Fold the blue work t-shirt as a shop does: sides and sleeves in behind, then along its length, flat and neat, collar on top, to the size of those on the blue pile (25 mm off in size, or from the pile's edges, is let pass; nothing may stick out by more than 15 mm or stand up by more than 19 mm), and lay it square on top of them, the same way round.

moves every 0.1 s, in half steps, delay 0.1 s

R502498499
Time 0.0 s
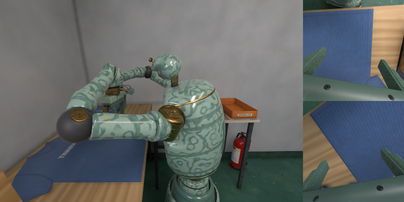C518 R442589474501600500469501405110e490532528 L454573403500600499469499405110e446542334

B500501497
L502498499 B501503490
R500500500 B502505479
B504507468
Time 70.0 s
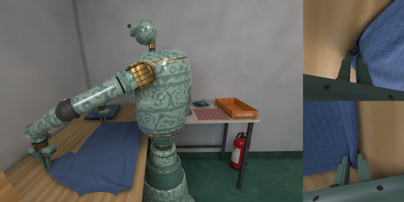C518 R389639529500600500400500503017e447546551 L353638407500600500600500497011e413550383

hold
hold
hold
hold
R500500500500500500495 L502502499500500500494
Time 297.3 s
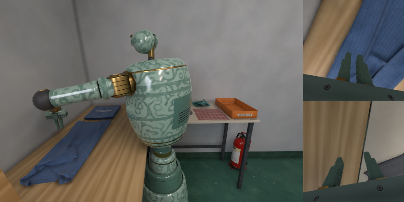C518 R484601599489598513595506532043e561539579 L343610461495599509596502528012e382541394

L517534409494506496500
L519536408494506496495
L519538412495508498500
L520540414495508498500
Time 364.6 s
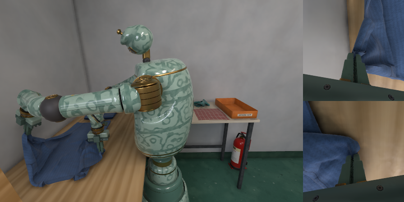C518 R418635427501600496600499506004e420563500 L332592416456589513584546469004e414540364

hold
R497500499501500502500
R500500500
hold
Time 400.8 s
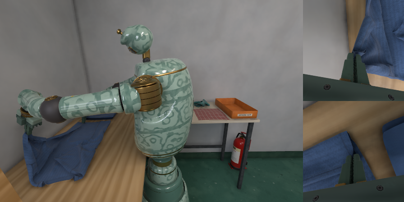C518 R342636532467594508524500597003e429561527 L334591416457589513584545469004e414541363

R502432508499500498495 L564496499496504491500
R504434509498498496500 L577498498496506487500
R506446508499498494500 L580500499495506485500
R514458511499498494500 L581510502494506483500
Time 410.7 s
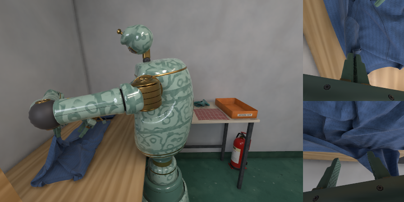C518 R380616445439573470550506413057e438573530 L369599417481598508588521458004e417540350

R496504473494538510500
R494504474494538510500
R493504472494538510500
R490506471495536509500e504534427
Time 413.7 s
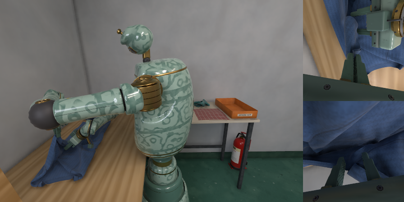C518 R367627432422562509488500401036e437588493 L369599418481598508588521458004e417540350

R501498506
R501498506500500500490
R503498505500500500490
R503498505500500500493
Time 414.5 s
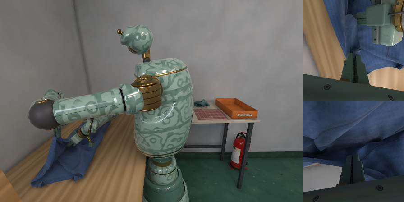C518 R367626434422562509488500401001e437588496 L369599418481598508588521458004e417540350

R503498505
hold
R501498502
hold
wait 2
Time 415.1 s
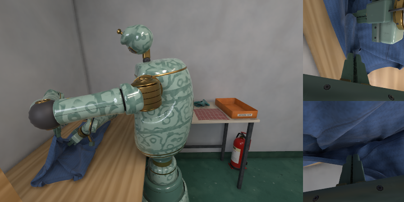C518 R367626435422562509488500401001e437588497 L369599418481598508588521458004e417540350

R502498504500496500500
R503496505500490500500 L504500500504500498500
R506494508501484497500 L507502501506502499500
R510492511501478497500 L509504500510502497500
R512492514501472497500 L515508499512502496500
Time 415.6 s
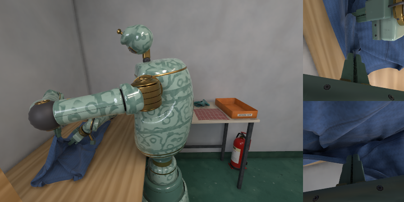C518 R368625436422562504494500400001e437587501 L370599418481598510588521458004e417541348

R511492517500466496500e492468569 L520512499513504496500
R512494516500464496500e490460570 L522516500514504497500
R514496515500464496500 L524520499514504497500
R515498513502464495500 L529522499513504496500
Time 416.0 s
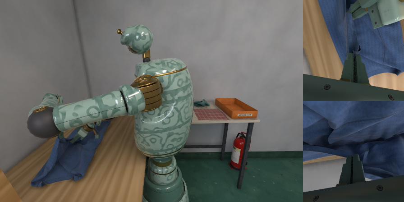C518 R370623439424564487517500401001e436582514 L373601418484597520588523458004e419545343

R513500513502466495500 L533526499513504496500
R514504511502468495500 L540534500512504496500
R517508512502470495500 L544540498512504496500
R516508510502470495500 L547546499511504495500e526544476
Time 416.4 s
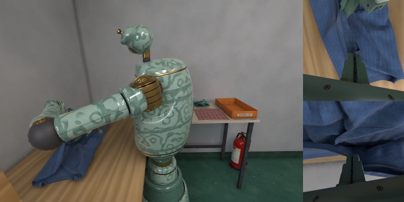C518 R373624442432567470540501409001e436575525 L380607417487595529587525458004e423551337

R513510509502470495500 L545548500509504496500
R508510507503474496500 L540550500507504496500
R505510506501480497500 L536550500508504498500
R506510504501486497500 L531552500506504499500
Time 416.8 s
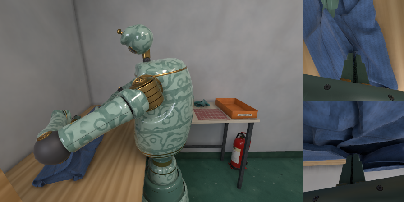C518 R376626443441569458558501419001e436569531 L389617418491593536587525457004e428559333

R504512504502488499500 L529552499505502497500
R503512505502490499500 L525546501505502497500
R502510504499492498500 L518540500
R502506504500494500500 L513530498502502499500
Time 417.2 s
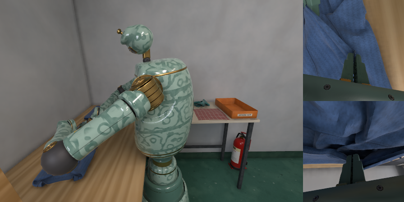C518 R377629444446570453566500425001e436567532 L394627418493591541586526456004e432566331

R499504503500496500500 L508520498
L505512497
hold
hold
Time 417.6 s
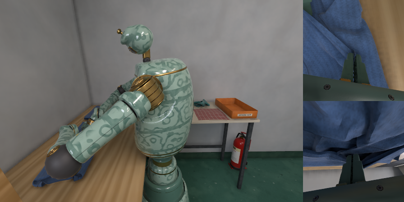C518 R377630444449570451569500427001e436567532 L396632418494590542586527456004e434569331

hold
R501498502500500500511
R503498501500500500521
R501498506
R503498510e499492507
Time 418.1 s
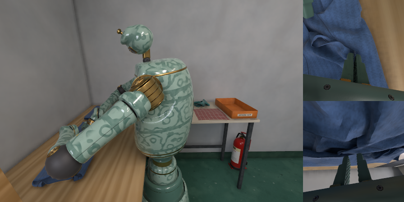C518 R377630444449571451569500427022e436567533 L396632418494591542586526456004e434569331

R509496522 L505500502
R517492534 L511502504
R525486546 L515502504
R527482551 L517504503
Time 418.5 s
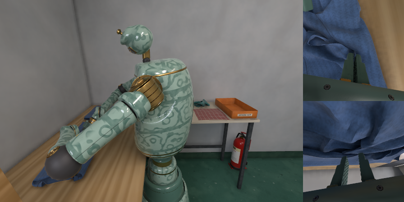C518 R379629448449570451569500427022e437565536 L397633418494591542586526456004e434569331

R518488536
hold
hold
hold
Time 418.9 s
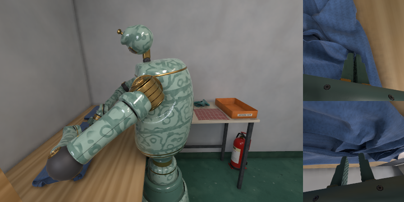C518 R382627456449570451569500427022e442562543 L399633419494591542586526456004e435569331

R502498499
hold
hold
R501496497500502496500
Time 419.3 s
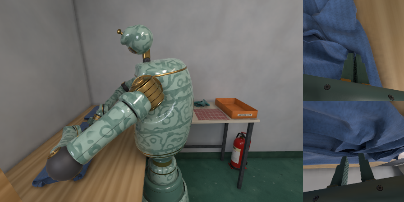C518 R382627456449570451569500427022e442562543 L399633419494591542586526456004e435569331

R500492496498504492504
R500486491497508486500
R500484487497512479504
R498480483494514474500
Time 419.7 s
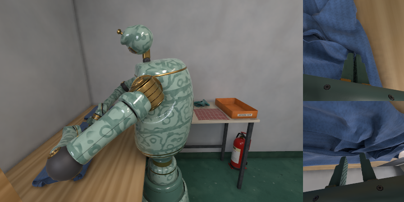C518 R382625455451573452566495425026e440560542 L399633419494591542586526456004e435569331

R497478481493516472504
R499480480492516470500
R498482479493516468503e471470477
R498486479493516468500e470472475
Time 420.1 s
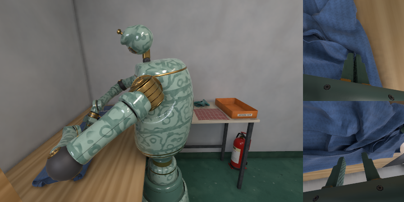C518 R382622451461579453555479419034e435556538 L399633418494591542586526456004e435569331

R497488479494516470503
R498494479494518470500
R498494479497520470500
R498498479502522472500
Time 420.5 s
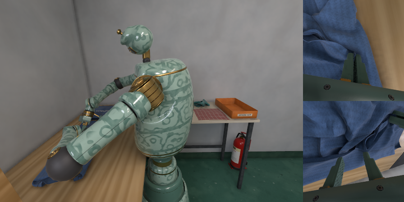C518 R381619446474585453538465415040e429552533 L399633419494591542586526456004e435570331

R497502477505524475503
R497502477505524475500
R497504477507524474500
R497506477507524474500
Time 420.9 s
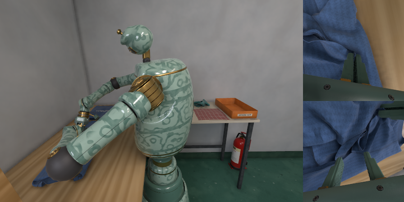C518 R380620442484590459516461409043e424550525 L399633418494591542586526456004e435569331

R497508477505524475503
R499512480505522479500
R500520482504516485500
R501534484
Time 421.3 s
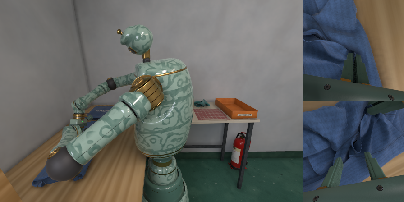C518 R380622437494594465494465407046e420549516 L399633418494591542586526456004e435569331

R500542487501502497500
R500536491
R500526496500500500488
hold
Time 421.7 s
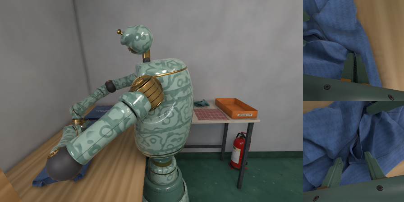C518 R380629434496594466489466406046e419553510 L399633418494591542586526456004e435569331

R501504502498500501488
R502498504
R502498504500500500490
R500498504501500502490
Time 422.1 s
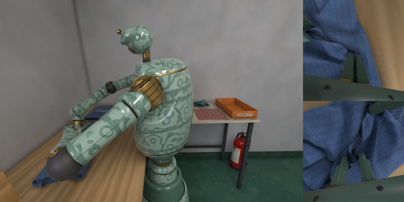C518 R380631434496594466489465407024e420555510 L399633418494591542586526456004e435569331

R500500504500500500493
R502500504500500500493
R502500504500500500495
hold
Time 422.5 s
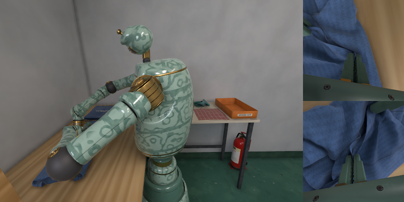C518 R380631435496594466489466407004e420555511 L399633418494591542586526456004e435569331

R501498502
R502498504
R501498506
R502498513
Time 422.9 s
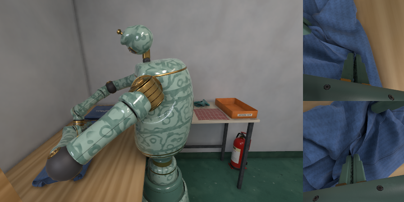C518 R380631436496594466489466407003e420555512 L399633418494591542586526456004e435569331

R505500520
R507508523
R507514523
R504510513
